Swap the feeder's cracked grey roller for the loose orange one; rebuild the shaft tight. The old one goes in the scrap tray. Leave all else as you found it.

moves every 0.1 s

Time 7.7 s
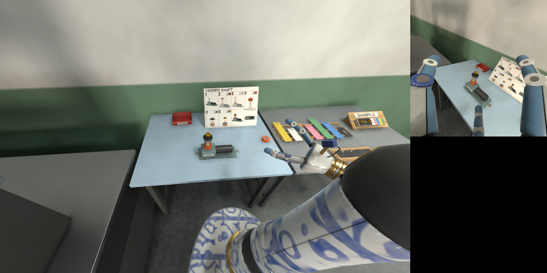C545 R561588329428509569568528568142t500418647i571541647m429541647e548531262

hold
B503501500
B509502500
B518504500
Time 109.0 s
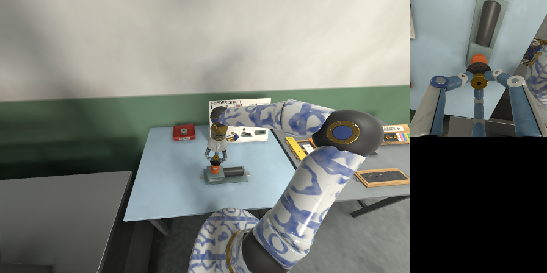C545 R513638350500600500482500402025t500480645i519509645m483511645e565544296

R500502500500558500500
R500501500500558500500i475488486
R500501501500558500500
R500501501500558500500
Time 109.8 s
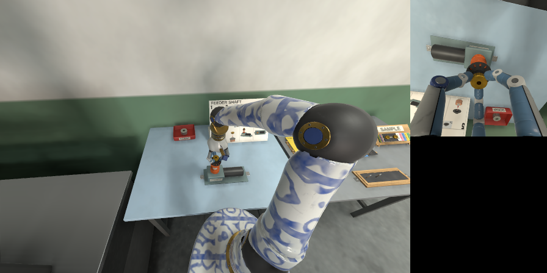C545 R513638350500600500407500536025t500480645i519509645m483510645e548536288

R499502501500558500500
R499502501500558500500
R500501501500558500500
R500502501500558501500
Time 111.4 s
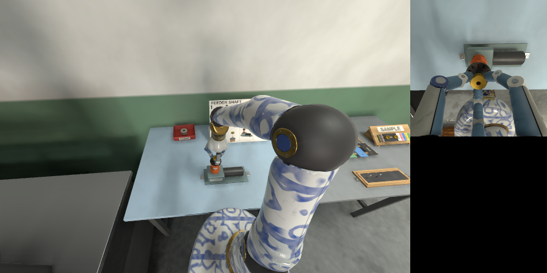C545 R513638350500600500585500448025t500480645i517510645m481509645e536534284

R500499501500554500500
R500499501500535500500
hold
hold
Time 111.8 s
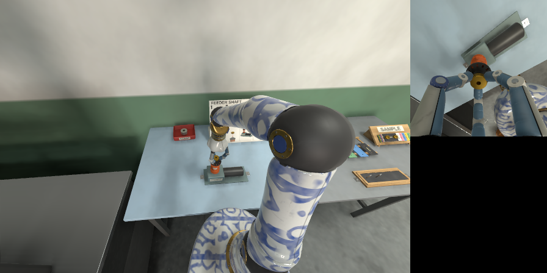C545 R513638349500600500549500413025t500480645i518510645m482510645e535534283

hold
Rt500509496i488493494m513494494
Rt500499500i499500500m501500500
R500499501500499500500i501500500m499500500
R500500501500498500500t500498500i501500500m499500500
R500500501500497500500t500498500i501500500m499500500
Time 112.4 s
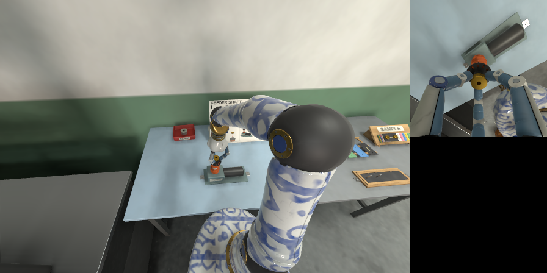C545 R513638350500600500550500414030t500478646i519512646m479511646e535534283

R500500500500492500500t500497500i502501500m499501500
R500500500500475500500t500497500i503501499m498501499
R500500500500456500500m498502499
R500500500501446500500m498501500
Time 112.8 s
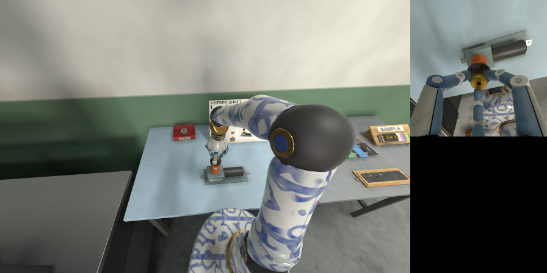C545 R513638350500600500582500443035t500475646i522512645m477512645e535534284

R500500500501444500500t500499500m499500500e507500501
R500500500500445500500t500498500i501501501m499501500
R501500500500445500500t500497501i502502502m499501501
R500500500500444500500m499502501
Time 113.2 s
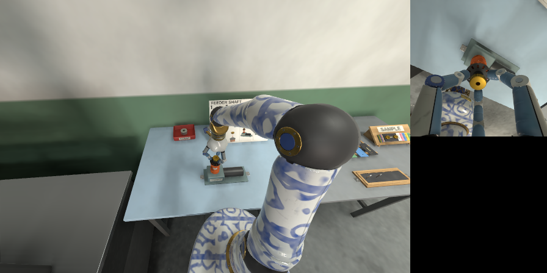C545 R513638350500600500598500520039t500472646i524514646m476513646e538534284

R500499500501444500500t500498501i502501501
R500499500501445500500m499501500
R500500500500445500500
R500500500500444500500
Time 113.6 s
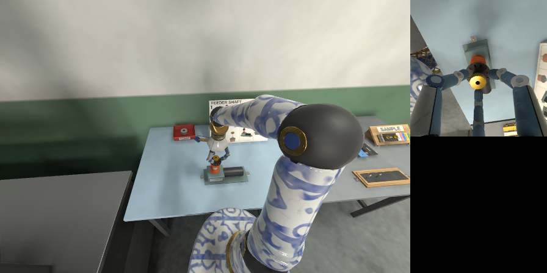C545 R513638350500600500562500579042t500471647i525514647m475514646e539534285

R500500500500444500500
R500500499500444500500e508502503
R500500500500444500500
R501500501500445500500
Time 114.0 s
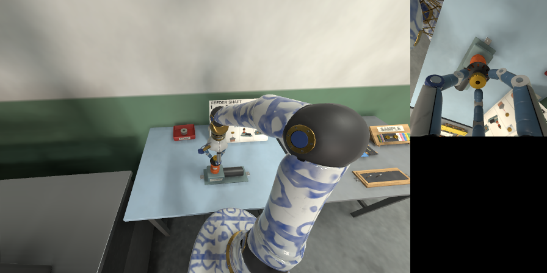C545 R513638350500600500476500597042t500471647i525514647m475515646e542535286

R500500500500445500500
R500500500501444500500
R500500500501444500500e511502503
R500500500500445500500
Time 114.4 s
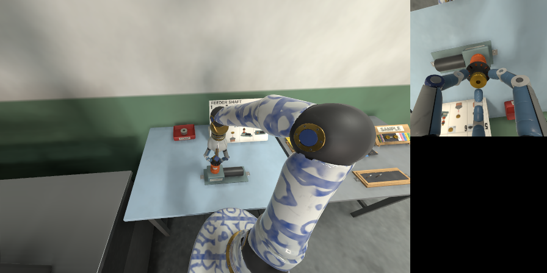C545 R513638350500600500413500550042t500471647i525514647m475515646e546535287

R500499500500445500500
R500500500500444500500
R500500499500444500500
R501500500501445500500e518506507
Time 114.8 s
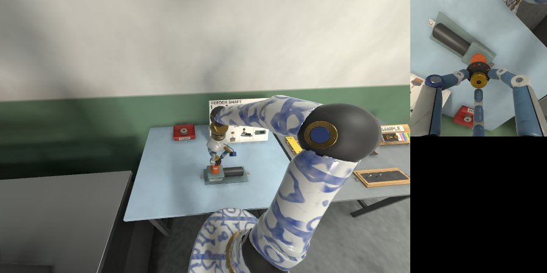C545 R513638350500600500402500481042t500471647i525514647m475515646e551537289

R500500500501445500500
R500500499500445500500
R500500500500444500500
R501500500500444500500
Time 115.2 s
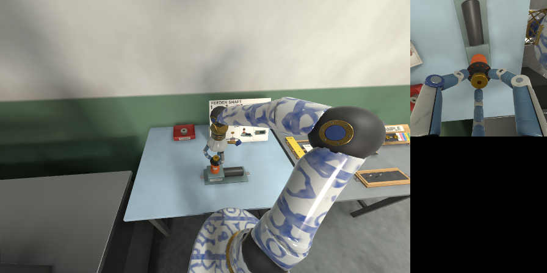C545 R513638350500600500454500411042t500471647i525514647m475515646e559541293

R501500500501445500500
R500500500501445500500
R500500499500445500500
R500500500500444500500
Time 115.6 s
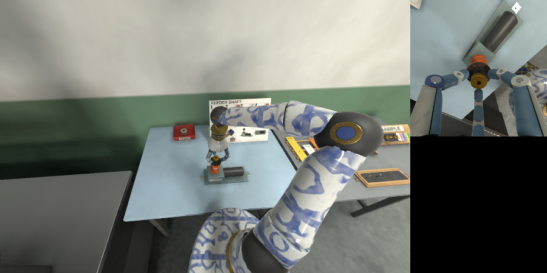C545 R513637350500600500532500405042t500471647i525514647m475515646e569547298

R500501500500448500500
R500501500500467500500
hold
R500499499500498500500
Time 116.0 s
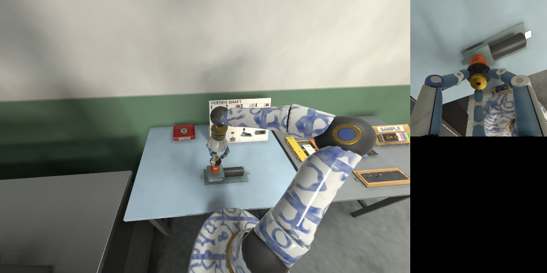C545 R513638350500600500566500425042t500471647i525514647m475515646e575553302

hold
R500500500
Rt500503500i498499500m502499500
R500500500500501500500t500509500i493496500m507496500
Rt500512500i490494500m510494500
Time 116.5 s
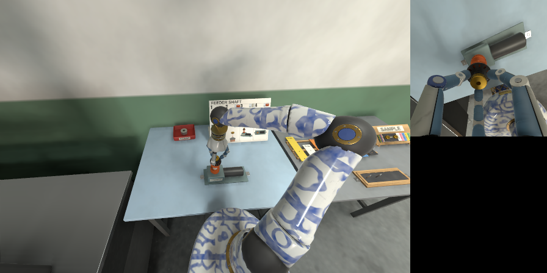C545 R513638350500600500566500425038t500474647i523513647m476514646e575553302

R500500500500501500500t500510500i490494500m510494500
R500500500500502500500t500500499i495498500m501499500
R500500500500503500500t500506497i494497497m506496497
R500500500500507500500t500514493i484491490m517490490
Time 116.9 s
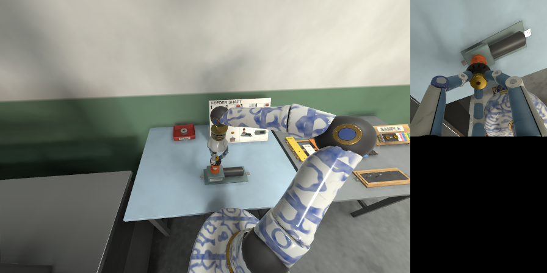C545 R513637350500600500564500423028t500478647i518510648m480511647e574552302

R500500500500525500500t500522489i476486484m526485484
R500500500500544500500t500523488i474485482m527484482
R500499500500554500500t500522489i474486483m526484483
R500499500500556500500t500521489
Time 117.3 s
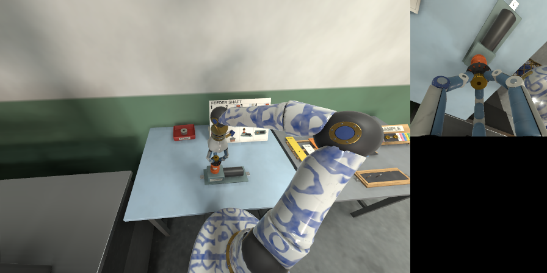C545 R513638350500600500506500400025t500481646i518509646m482512646e568547298

R500499500500556500500m524483484
R500499500499555500500
R499499501499555500500e480489490
R499499501500556500500
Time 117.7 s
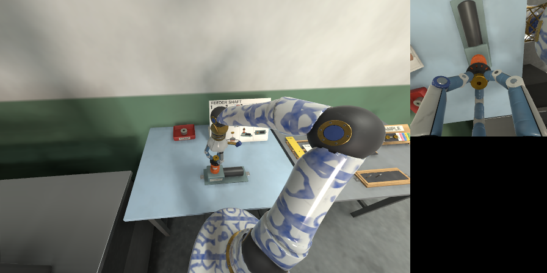C545 R513638350500600500432500426025t500481646i519509646m483512646e558540293

R499499501500556500500
R499499501500556500500
R499499501500555500500i472488483m523482484
R499499501500555500500
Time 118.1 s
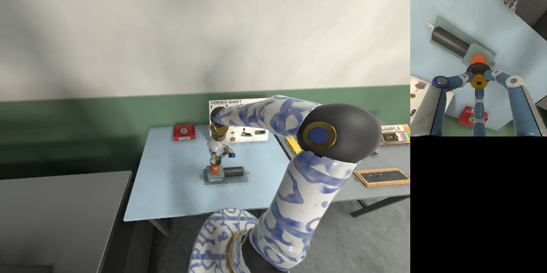C545 R513638350500600500400500498025t500480646i519509646m483511646e550537289

R499499501500555500500
R499499502500556500500
R499499502500556500500
R500499502500555500500e494498498
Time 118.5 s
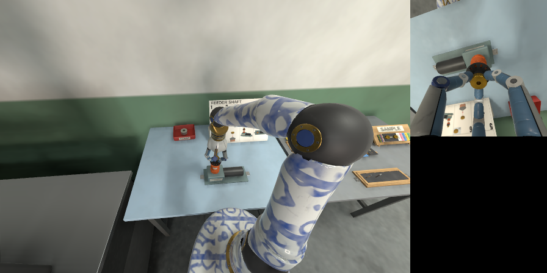C545 R513638350500600500429500571025t500480646i518509646m482511646e544535287

R500499502500555501500
R500499502500556501500
R500499502500556500500i472489483m522482484
R500499502499555500500
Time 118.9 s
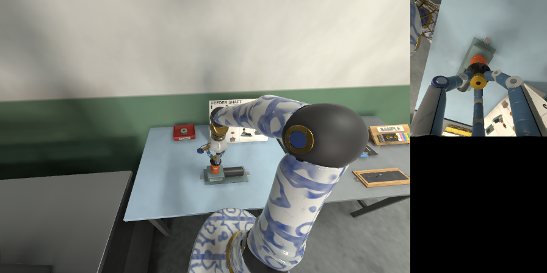C545 R513638350500600500492500600025t500480646i518509646m482510646e542535286

R500499501500555500500
R501499501500556500500
R501499501500556500500i475487484m525485484
R501499501500556500500
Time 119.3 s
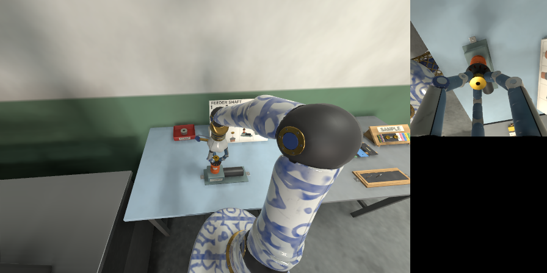C545 R513638350500600500574500568025t500480646i516510646m480509646e539534285

R501499500500555500500
R500499500499555500500
R500499500499556500500
R500499500500556500500
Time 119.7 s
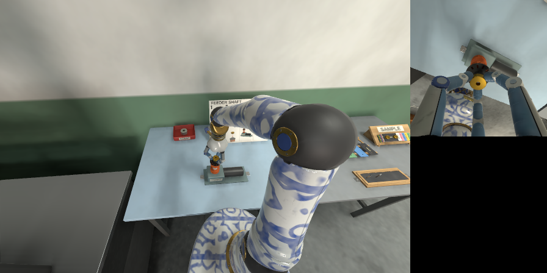C545 R513638350500600500600500504025t500480646i516510646m480509646e537534284

R500499500500555499500i476486484m526485484
R500499500500555500500e499500500
R500499500500556500500
R500499500500552500500
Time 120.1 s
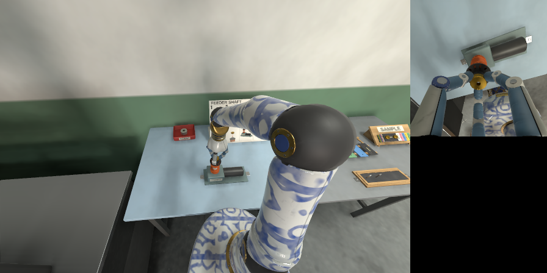C545 R513638350500600500565500424025t500480646i517510646m481510646e536534284

R499499500500533500500
R499499501500513500500
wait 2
Rt500516493i481488489m520487489
Rt500505498i493496497m507495497
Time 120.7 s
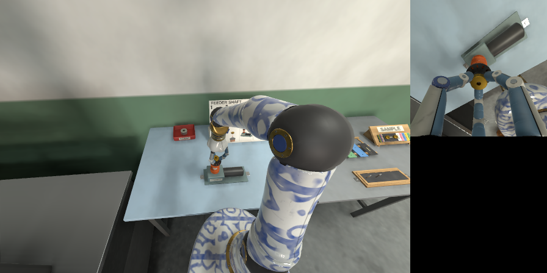C545 R513638350500600500548500412025t500481646i517510646m481511646e535534284

R499499500500498500500t500499500i501500500m499500500
R500499500500497500500t500499500i501500500m499500500
R500500500500496500500t500498500i501500500m498500500
R500500500500492500500t500498499i501501499m498500499
